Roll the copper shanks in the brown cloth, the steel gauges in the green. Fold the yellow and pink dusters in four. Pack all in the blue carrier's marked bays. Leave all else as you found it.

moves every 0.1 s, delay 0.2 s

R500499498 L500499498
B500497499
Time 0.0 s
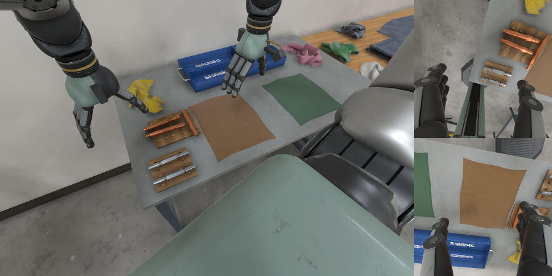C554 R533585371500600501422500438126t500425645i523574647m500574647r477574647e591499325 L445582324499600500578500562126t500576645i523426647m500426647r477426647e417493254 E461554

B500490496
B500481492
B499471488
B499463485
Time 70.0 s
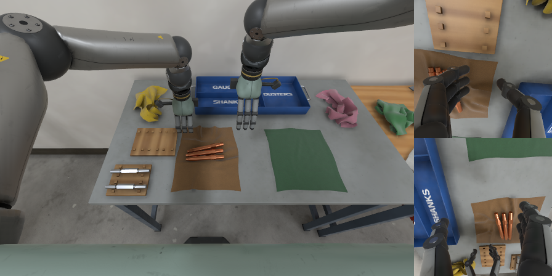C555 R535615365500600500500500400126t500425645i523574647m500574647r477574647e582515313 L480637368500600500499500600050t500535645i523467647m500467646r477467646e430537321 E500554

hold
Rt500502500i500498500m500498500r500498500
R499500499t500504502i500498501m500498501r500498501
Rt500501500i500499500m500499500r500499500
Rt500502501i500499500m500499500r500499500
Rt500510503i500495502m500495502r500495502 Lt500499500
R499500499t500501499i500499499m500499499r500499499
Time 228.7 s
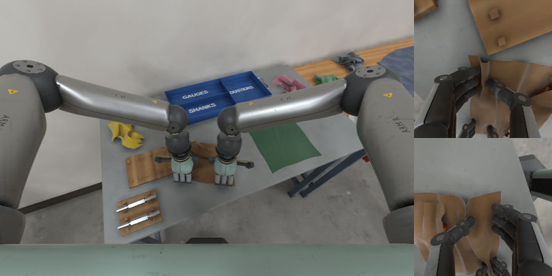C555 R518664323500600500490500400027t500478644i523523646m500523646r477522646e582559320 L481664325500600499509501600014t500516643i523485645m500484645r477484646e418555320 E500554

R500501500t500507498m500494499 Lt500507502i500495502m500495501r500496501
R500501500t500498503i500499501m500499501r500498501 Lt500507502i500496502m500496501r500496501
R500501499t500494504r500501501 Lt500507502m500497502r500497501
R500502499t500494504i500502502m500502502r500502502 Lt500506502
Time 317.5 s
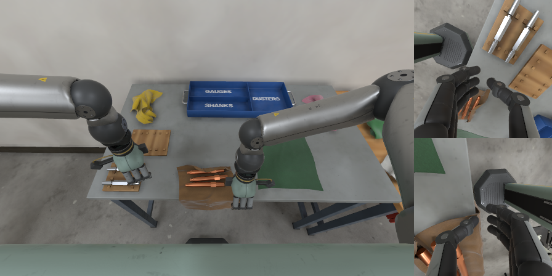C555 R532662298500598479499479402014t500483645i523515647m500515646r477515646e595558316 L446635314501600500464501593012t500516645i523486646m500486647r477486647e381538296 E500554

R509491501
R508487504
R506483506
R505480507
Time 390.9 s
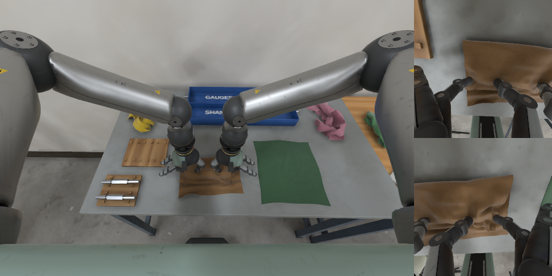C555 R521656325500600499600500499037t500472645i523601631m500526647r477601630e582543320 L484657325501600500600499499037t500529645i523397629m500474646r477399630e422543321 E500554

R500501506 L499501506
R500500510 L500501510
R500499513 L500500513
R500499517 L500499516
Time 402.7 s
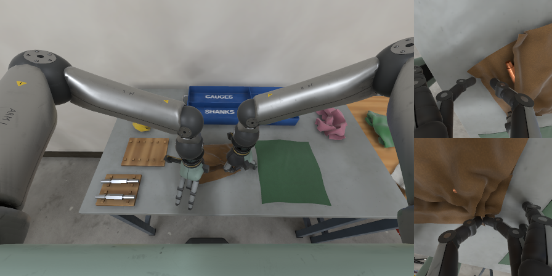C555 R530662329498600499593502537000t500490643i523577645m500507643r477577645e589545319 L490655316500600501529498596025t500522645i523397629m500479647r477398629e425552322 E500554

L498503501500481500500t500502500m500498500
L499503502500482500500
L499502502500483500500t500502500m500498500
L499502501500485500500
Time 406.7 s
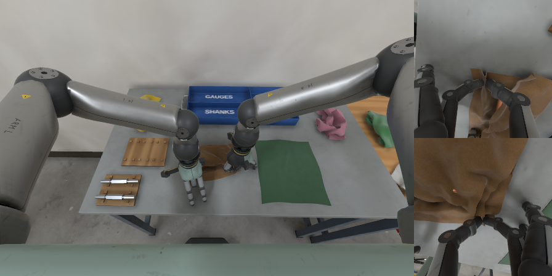C555 R530662329498600499593502537000t500490643i523577645m500507643r477577645e589544318 L487661319499600502470498595000t500512642i523410639m500495641r477410639e422559320 E500554

L499500501t500489496m500511495r500507504
Li500504502m500512495r500506503
Li500502501
L499500500i500502501r500503501
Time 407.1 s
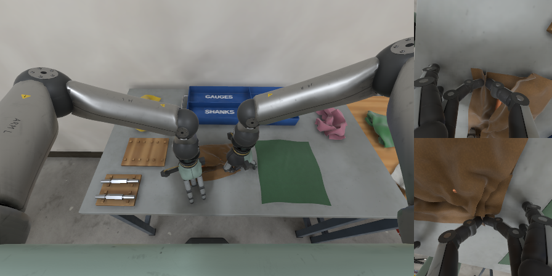C555 R530662329498600499593502537000t500490643i523577645m500507643r477577645e588545319 L487661319499600502470498595000t500512643i523418643m500495642r477418643e421559320 E500554

Lt500489495
hold
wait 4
R498496495500502500500 L498496499498503499500
R497492491500505500500 L496493499496506499500
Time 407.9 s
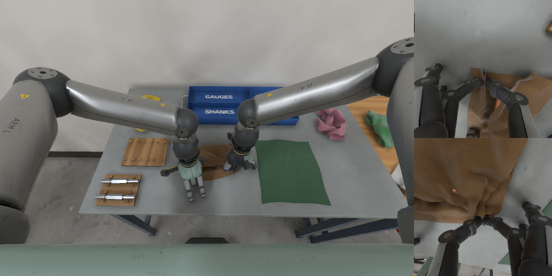C555 R530662329498600499593502537000t500490643i523577645m500507643r477577645e588545319 L487661320499600502470498595000t500512643i523420645m500495642r477423645e421559320 E500554

R496493489501506500500t500511495 L496494497497506499500t500488495
R497496486500505500500 L496496495498505500500m500513494e496495499
R497499484500506500500 L495498494499505500500e497496499
R496500484500506500500 L495499493500505500500e496498499
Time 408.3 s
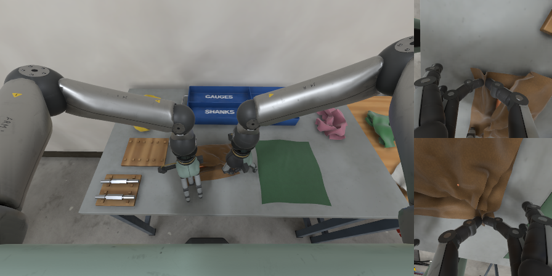C555 R529659325498600500595502531000t500490643i523577645m500507643r477577645e589544318 L485659319501600498477502597000t500512643i523421645m500495643r477423645e419558320 E500554

R496500484500506500500 L495500491500504500500e496501499
R496498484500507500500 L496499491499504500500e496500499
R496499484500507499500 L496499491499504500500e497500499
R496499483500507499500 L495499491499505500500e497499499
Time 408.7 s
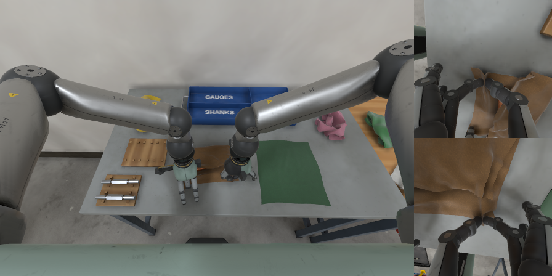C555 R527660318498600500598502522000t500490643i523577645m500507643r477577645e588545318 L483659316500600497484503599000t500512644i523421645m500495643r477423645e417558319 E500554

R496499481500508500500 L495500491500506500500e495499499
R495499481500508500500 L495499491500506500500e496499499
R495500481500508500500 L495499490500507500500e496499499
R495500482500508500500 L495499490500507500500
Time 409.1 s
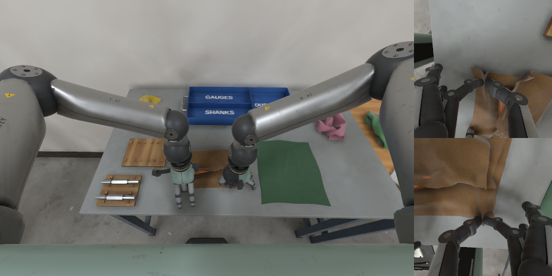C555 R525660311498600500599502510000t500490643i523577645m500507643r477577645e587547319 L481660313500600496492504600000t500511644i523421645m500495643r477423645e416557319 E500554

R497499486500506500500 L496499493500505500500
R498499491500504500500 L497499496500503500500
R499499495 L499500497
hold
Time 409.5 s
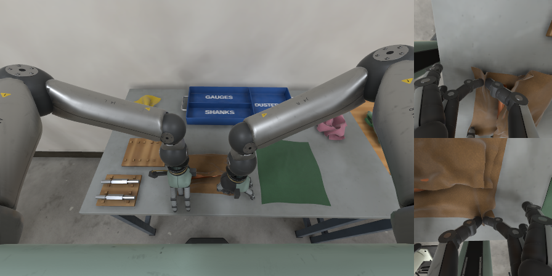C555 R523660305498600500600502500000t500490643i523577645m500507644r477577645e585549320 L479659310500600496500504600000t500511644i523421645m500495643r477423645e414557318 E500554

hold
hold
L500499499
R500498499 L500499499501500500500
R500495501 L500498500502500500500
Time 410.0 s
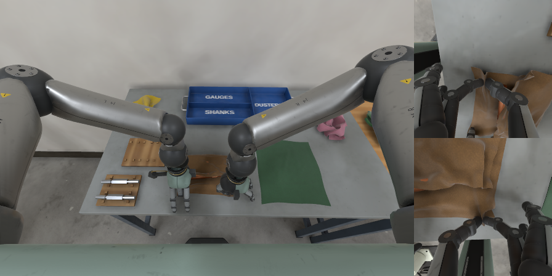C555 R523660304498600500600502499000t500490643i523577645m500507644r477577645e584549320 L479659309500600496501504600000t500511644i523421645m500495643r477423645e414557318 E500554

R500491503 L500497501503500500500
R500489505 L500496501
R500489506 L500495502502500500500
R500490507 L500494504
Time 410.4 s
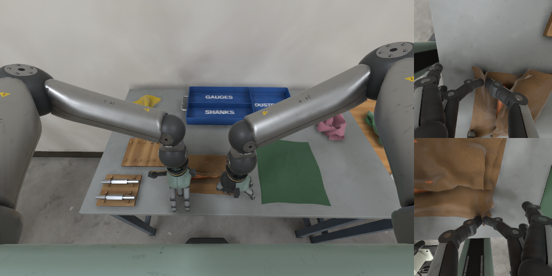C555 R523657306498600500600502499000t500490643i523577645m500507644r477577645e585547320 L479659310500600499501501600000t500511644i523421645m500495643r477423645e414556318 E500554

R500491507 L500493504
R500492507 L500493505
R500492508 L500493505
R500492508 L500493506
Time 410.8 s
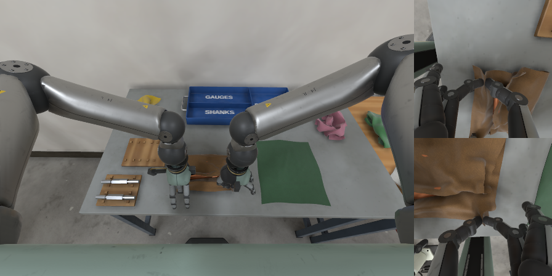C555 R523653309498600500600502499000t500490643i523577645m500507644r477577645e586544319 L479656312500600500501500600000t500511644i523421645m500495643r477423645e414555318 E500554

R500493507 L500493506
R500493507 L500494506
R500493508501500500500 L500494507
R500493509 L500494507m500514494
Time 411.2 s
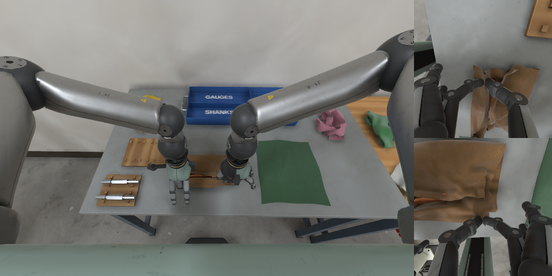C555 R523650313498600500600502499000t500490643i523577645m500507644r477577645e587542319 L479654315500600500501500600000t500511644i523421645m500495643r477423645e413553318 E500554

R501493509 L500493507
R501493508 L500493507
R500492507m500484493 L500492507t500487495
R500490508 L501490508t500487494
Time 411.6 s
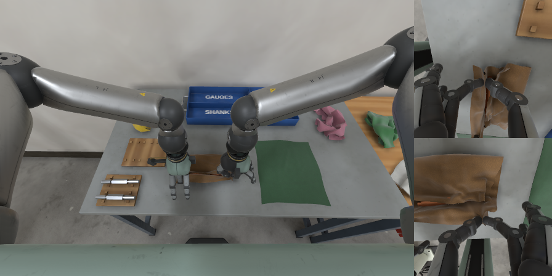C555 R523648317498600500600502499000t500490643i523577645m500507644r477577645e588539318 L479651318500600500501500600000t500512644i523421645m500495643r477423645e413551318 E500554

R500489509 L501490508
R500489509 L500490508t500487494m500515493e502489500
R500489508t500512495m500484492e499491499 L500489508e503482500
R500489507 L500488508e503483500
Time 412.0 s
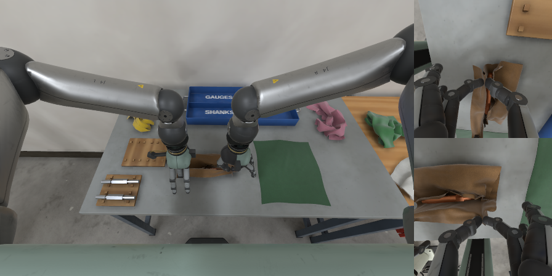C555 R523643321498600501600502499000t500490643i523577645m500507644r477577645e589537318 L479647322500600500501500600000t500511644i523421645m500495643r477423645e413548318 E500554

R499489506 L500489507e503487500
R500491506 L500491506
R500492505 L500492504
R500495502 L500494503
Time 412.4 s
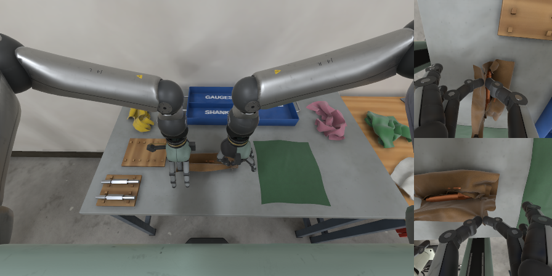C555 R523639325498600501600502499000t500490644i523577645m500507644r477577645e589534317 L479643326500600500501500600000t500512644i523421645m500495643r477423645e414542318 E500554

R500496501
hold
hold
hold
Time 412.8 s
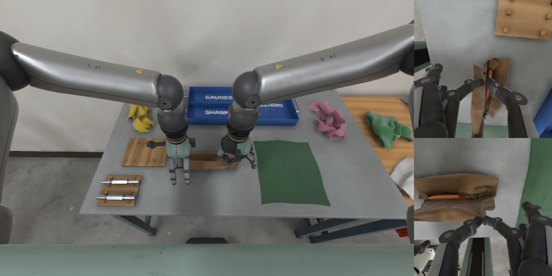C555 R523638326498600501600502499000t500490644i523577645m500507644r477577645e589532316 L479641327500600500501500600000t500512644i523421645m500495643r477423645e414540318 E500554

hold
hold
hold
hold
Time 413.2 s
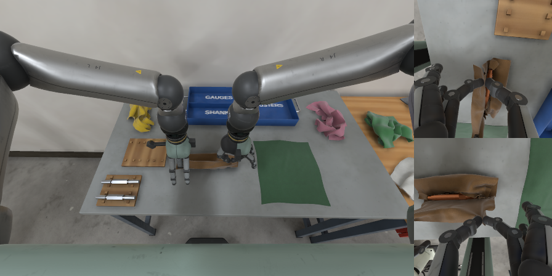C555 R523638326498600501600502499000t500490644i523577645m500507644r477577645e589532316 L479641327500600500501500600000t500512644i523421645m500495643r477423645e414540318 E500554

R500498500 L500497501
R500496502 L500495503
R500493505 L500493505
R501490507 L499491506
R501489508 L499489508
